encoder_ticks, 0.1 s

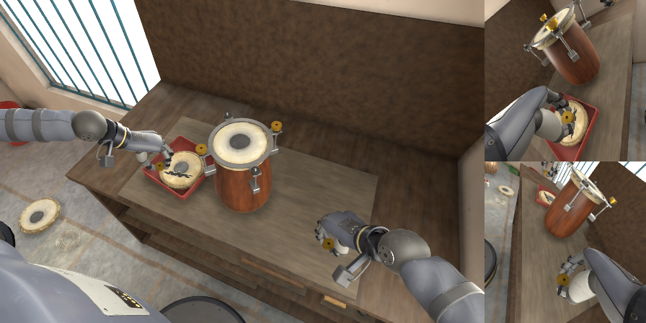R joints 84 79 -110 118 88 -32 -19, 422 -278 152, -1 0 -100, 60 80 -1, 19, tips 15 29 124, 24 61 126, 7 64 125, -10 41 57, -22 41 52. L joints 74 73 -96 123 65 -38 14, 443 233 166, 0 1 -100, -73 68 0, 19, tips 14 -29 124, 24 -63 126, 6 -63 125, -10 -41 57, -22 -42 51. Torso joints 745. Base. Camera 143 -209 789, 53 29 -80, 43 -90 -4
3001,2951,795,3395,3053,1681,1827,19,15,29,124,24,61,126,7,64,125,-10,41,57,-22,41,52,2885,2883,953,3444,2788,1613,2205,19,14,-29,124,24,-63,126,6,-63,125,-10,-41,57,-22,-42,51,745,0,0,2048

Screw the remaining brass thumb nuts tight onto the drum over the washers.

3068,2883,818,3357,3280,1546,1532,4,17,46,119,22,51,123,6,55,122,-10,41,57,-22,42,51,2912,2820,1013,3484,2652,1451,2532,4,16,-46,119,22,-53,123,6,-56,122,-10,-42,56,-21,-42,51,744,0,0,2048
